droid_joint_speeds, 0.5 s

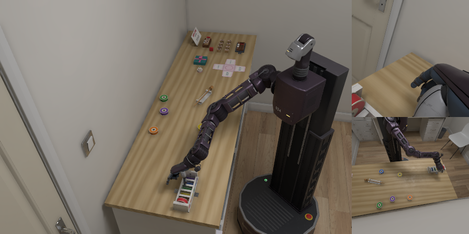R joints 60 19 -68 61 16 -62 95, 694 -118 903, 31 18 -93, 77 -63 13, 49, tips 12 -2 104, 12 82 106, 5 36 62, -8 34 55, -18 33 50. Torso joints 716. Base. Camera 1221 791 2271, -39 -64 -67, -82 57 -7

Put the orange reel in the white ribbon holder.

[-0.01, 0.57, -0.11, 0.45, 0.15, -0.04, -0.58, 0.39, 0.000, 0.000, 0.000, 0.000, 0.000, 0.000, 0.000, 0.000, 0.000, 0.000, 0.000, 0.000, 0.000, 0.000, 0.000, -0.002, 0.000, 0.000, 0.000]
